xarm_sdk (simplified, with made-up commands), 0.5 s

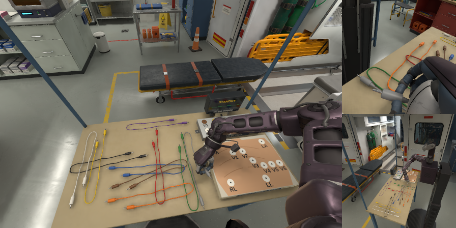R 297 -170 927, -42 -13 -90, -28 96 -1, 2, tips 13 27 90, 16 46 91, 6 38 53, -8 35 48, -18 35 43. Base. Head -7 49. Camera 128 -12 1508, 65 -8 -76, -12 -99 0
arm.set_servo_cartesian([296.8, -170.4, 926.8, -179.6, -25.8, -163.9])
arm.set_gripper_position(24)
arm.move_thumb(13.3, 27.2, 90.2)
arm.move_index(16.3, 46.2, 91.4)
arm.move_middle(5.5, 37.9, 53.2)
arm.move_ring(-8.4, 34.9, 48.1)
arm.move_little(-18.2, 34.7, 43.5)
base.move(0.0, 0.0, 0.0)
head.move(-6.8, 49.3)

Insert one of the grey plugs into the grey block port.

arm.set_servo_cartesian([389.1, -240.6, 1007.6, -179.2, 5.3, -172.9])
arm.set_gripper_position(0)
arm.move_thumb(16.5, 44.1, 81.2)
arm.move_index(18.5, 30.7, 80.6)
arm.move_middle(5.5, 37.7, 53.7)
arm.move_ring(-8.4, 35.7, 47.5)
arm.move_little(-17.9, 34.5, 43.5)
